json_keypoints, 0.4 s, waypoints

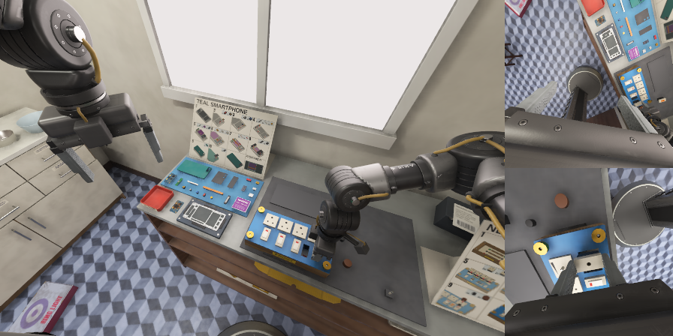R 393 -188 898, 0 0 -100, -94 33 0, 46. L 381 259 1267, 0 0 -100, 48 -88 0, 110. Base. Camera 131 4 1535, 69 4 -72, 6 -100 0
{"right": {"points": [393.6, -187.8, 1018.4, 424.2, -198.6, 898.3, 362.1, -177.0, 898.5]}, "left": {"points": [380.9, 258.7, 1386.6, 411.6, 201.5, 1266.6, 349.5, 315.7, 1266.7]}, "base": [0.0, 0.0, 0.000]}

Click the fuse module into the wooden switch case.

{"right": {"points": [392.7, -188.0, 1015.0, 418.8, -197.4, 894.9, 366.1, -178.6, 895.1]}, "left": {"points": [380.4, 259.1, 1386.8, 411.1, 201.9, 1266.8, 349.0, 316.1, 1266.8]}, "base": [0.1, 0.0, 0.000]}
